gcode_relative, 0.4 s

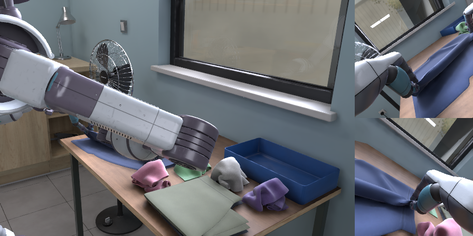R 605 -49 46, 41 -2 -91, 91 -2 41, 0, tips 18 43 153, 26 64 155, 6 63 154. L 492 354 71, 42 -7 -91, -90 14 -42, 0, tips 23 -40 153, 28 -61 154, 5 -57 152. Base. Camera -62 -1091 619, 56 77 -31, 81 -59 2

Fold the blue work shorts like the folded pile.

T1 G91 G1 X-0.5 Y0.3 Z-2.1 A0.1 B-0.6 C-0.2 S0.0
T2 G91 G1 X-0.9 Y-0.4 Z-7.0 A0.0 B-0.7 C-0.3 S0.0
